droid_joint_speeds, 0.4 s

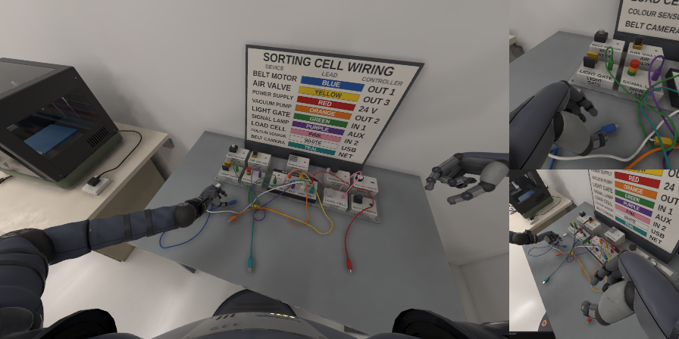R joints -10 133 -39 100 15 68 124, 342 -411 1158, -41 64 -65, 91 36 -23, 16, tips 15 25 124, 15 69 125, 7 44 75, -10 40 66, -22 39 59. L joints 41 48 -86 104 -5 -39 128, 507 119 843, 18 -59 -79, -95 -30 0, 16, tips 15 -25 124, 15 -68 125, 7 -44 74, -10 -41 66, -22 -39 60. Torso joints 789. Base. Head 0 50. Camera 127 0 1496, 64 0 -77, 0 -100 0

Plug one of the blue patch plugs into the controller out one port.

[0.00, 0.00, 0.00, 0.00, 0.00, 0.00, 0.00, 0.83, 0.000, 0.000, 0.000, 0.000, 0.000, 0.000, 0.000, 0.000, 0.000, 0.000, 0.000, 0.000, 0.000, 0.000, 0.000, -0.17, -0.21, 0.08, -0.16, -0.18, -0.17, 0.12, 0.83, 0.000, 0.000, 0.000, 0.000, 0.000, 0.000, 0.000, 0.000, 0.000, 0.000, 0.000, 0.000, 0.000, 0.000, 0.000, 0.000, 0.000, 0.000, 0.000, 0.00, 0.00]
